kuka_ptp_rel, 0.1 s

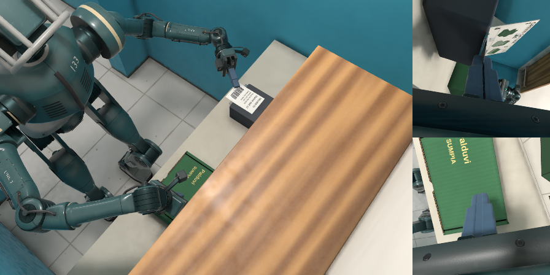R joints 87 19 -75 66 -80 83 -45, 565 -23 177, -1 42 -91, 100 4 1, 0. L joints -20 38 33 94 -57 58 13, 426 435 80, 82 -57 -10, 12 0 99, 0. Torso joints 345. Base. Camera 936 -243 1362, -32 31 -89, 78 63 -6

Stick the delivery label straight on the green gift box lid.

R: PTP_REL {A1 0.01, A2 0.11, A3 0.02, A4 0.23, A5 -0.01, A6 -0.02, A7 0.11}
R: GRIP(0.2)
L: PTP_REL {A1 -0.83, A2 -0.02, A3 0.74, A4 0.91, A5 0.14, A6 -0.03, A7 0.41}
L: GRIP(0.0)
